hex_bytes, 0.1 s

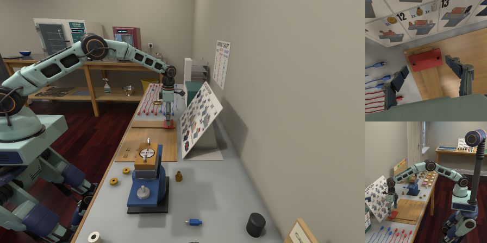R -69 460 903, 0 100 0, 5 0 -100, 114. Base. Camera 514, 2 47 88, 100 -3 0

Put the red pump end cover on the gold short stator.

8068018278008008002D5800800800
